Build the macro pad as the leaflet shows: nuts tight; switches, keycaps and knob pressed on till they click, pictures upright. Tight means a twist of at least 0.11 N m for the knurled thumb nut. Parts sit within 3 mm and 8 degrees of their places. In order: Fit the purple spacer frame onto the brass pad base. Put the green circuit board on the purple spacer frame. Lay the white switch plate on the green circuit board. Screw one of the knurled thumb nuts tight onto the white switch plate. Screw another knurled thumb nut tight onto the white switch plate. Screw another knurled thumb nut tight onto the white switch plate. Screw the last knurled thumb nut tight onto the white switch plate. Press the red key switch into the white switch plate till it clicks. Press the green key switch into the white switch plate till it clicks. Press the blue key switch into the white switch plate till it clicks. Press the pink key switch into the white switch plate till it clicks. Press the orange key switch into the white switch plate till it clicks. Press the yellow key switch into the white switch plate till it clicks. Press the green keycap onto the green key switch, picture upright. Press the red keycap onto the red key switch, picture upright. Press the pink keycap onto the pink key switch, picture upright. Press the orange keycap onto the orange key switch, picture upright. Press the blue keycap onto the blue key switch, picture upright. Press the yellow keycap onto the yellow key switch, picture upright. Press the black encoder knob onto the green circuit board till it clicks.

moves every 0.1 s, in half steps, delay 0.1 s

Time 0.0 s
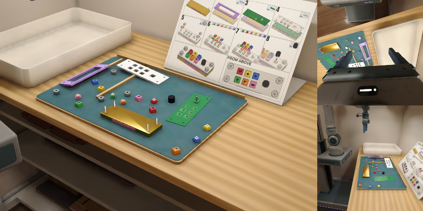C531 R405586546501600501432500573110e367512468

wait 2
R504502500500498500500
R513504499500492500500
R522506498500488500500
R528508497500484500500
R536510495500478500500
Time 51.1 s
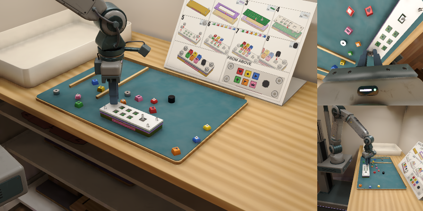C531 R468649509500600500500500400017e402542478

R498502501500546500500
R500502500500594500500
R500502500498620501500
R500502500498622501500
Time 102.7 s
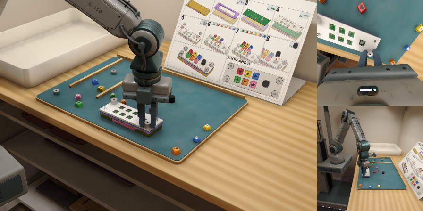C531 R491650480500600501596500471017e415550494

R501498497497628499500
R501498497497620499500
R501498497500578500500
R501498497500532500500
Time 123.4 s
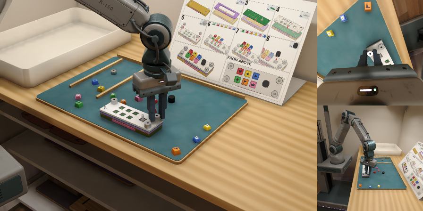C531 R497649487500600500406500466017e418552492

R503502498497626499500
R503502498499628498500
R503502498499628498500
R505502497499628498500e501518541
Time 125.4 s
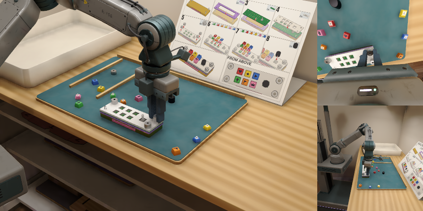C531 R497650487499600501561501421017e422579532

hold
R503498498499508498500
hold
hold
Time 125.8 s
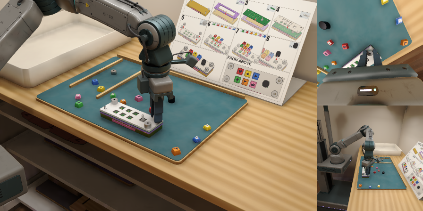C531 R496650487499600501531501405017e423582534

R500500500500500500500
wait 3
R503500498499452498510
R502500496499404498507
R501498497500380500500e492458470
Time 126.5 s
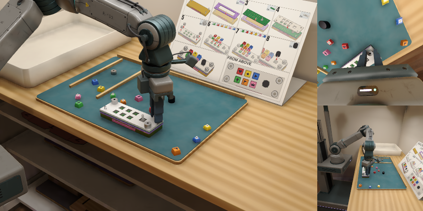C531 R497650487500600500541500409027e423581534

R502498499500378500500
R503500501500378500500
R500500500501378502500e492460463
R500500500501378502500
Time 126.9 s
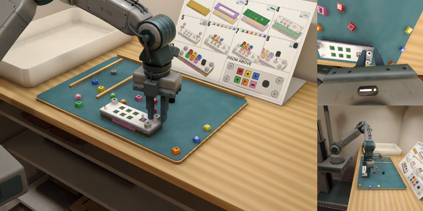C531 R497650486500600500596500470024e421572527

R500500500500378500500
R500498500500378500500e493466460
R500500500500378500500
R501502502500378500500
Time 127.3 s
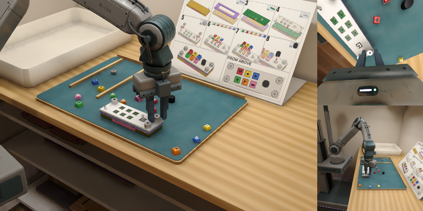C531 R497650486500600500585500553024e419564518

R499500498501378502500e497472460
R500500500501378502500
R501500502500378500500
R500500500500378500500
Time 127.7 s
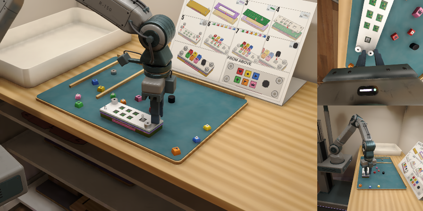C531 R497650486500600500515500599024e419559510

R498498501500376500500e499482463
R500500500501378502500
R500500500500378500500
R500500500500378500500
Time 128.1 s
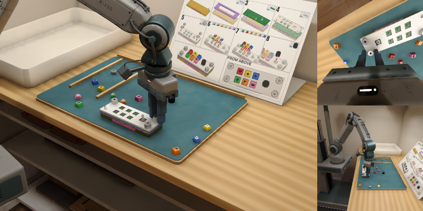C531 R497650486500600500435500576024e419555502

R498500501500378500500
R500500500501378502500e502492471
R500500500501378502500
R500500500501378502500
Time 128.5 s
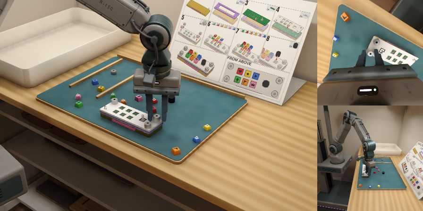C531 R497650486500600500400500500024e419552494

R500500500502378499500
R500500500502378499500
R498500501500386500500e501496478
R500500500500426500500
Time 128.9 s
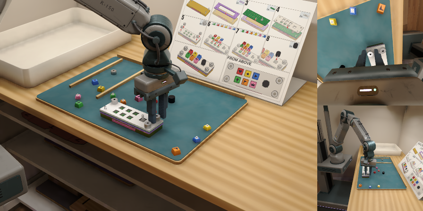C531 R497650486500600500434500425024e419551488

R500500500500470500500
R500500500
R500500500500500500500
R500500500500508500490
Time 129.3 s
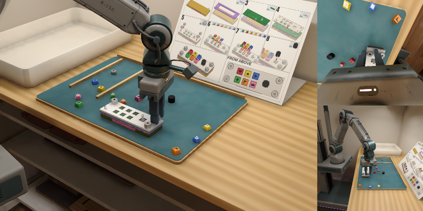C531 R497650486500600500463500407024e419551486

R500500500500550500500
R500500500500596500500
R500500500500622500500
R500500500500628500496e497508534
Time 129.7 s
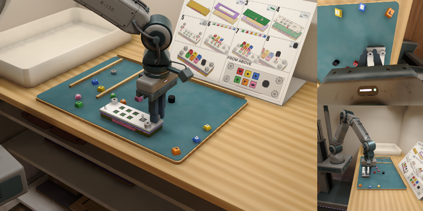C531 R497650486500600500435500424017e419551488

R500500500500628500500
R500500500497628499500
R501500502497628499500
R503500501500628500500e500512539
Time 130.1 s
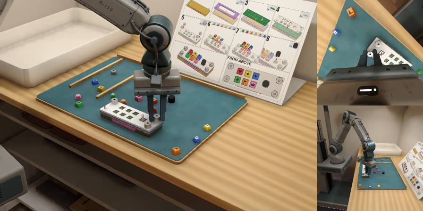C531 R497650486500600500400500504017e418552495

R503500501500628500500
R503500501499628498500
R504500500499628498500
R504500500499628498500e499520542
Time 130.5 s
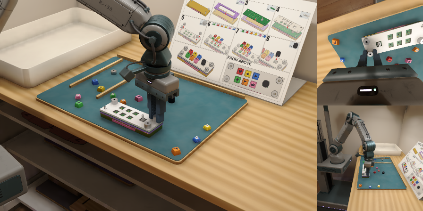C531 R497650486499600500440499580017e418555502

R503500498499628498500
R503498498497628499500
R505498497497628499500e505528548
R505498497499628498500
